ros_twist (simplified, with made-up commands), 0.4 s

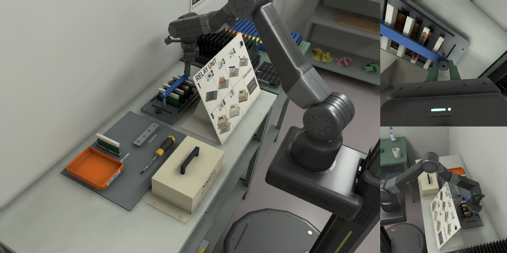R 678 -212 109, -1 0 -100, 58 -82 0, 25. Base. Camera 74 901 934, 34 -66 -68, -87 -50 5

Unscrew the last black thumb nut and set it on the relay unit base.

twist: {linear: {x: 0.000, y: 0.001, z: 0.001}, angular: {x: 0.01, y: -0.01, z: 2.06}}
gripper: {position: 0.000}
cmd_vel: {linear: {x: 0.000, y: 0.000}, angular: {z: 0.000}}
